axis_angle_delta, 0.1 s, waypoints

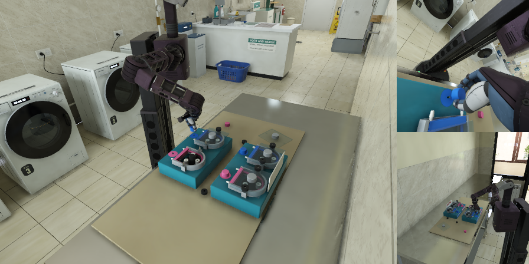R 209 -395 116, 18 12 -98, -57 82 -1, 21, tips 13 22 105, 20 56 105, 5 55 105, -9 35 47, -18 35 43. Base. Camera 399 -1299 691, -15 82 -55, 99 15 -5

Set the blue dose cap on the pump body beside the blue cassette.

position: 0.0 0.0 -1.5; rotation: -0.23 0.16 0.96 0.6; gripper: 0.6; thumb: 0.2 1.5 -0.4; index: -0.1 -0.9 -0.2; middle: 0.0 -0.6 -0.2; ring: 0.0 0.0 0.0; little: 0.0 0.0 0.0
base: 0.0 0.0 0.0
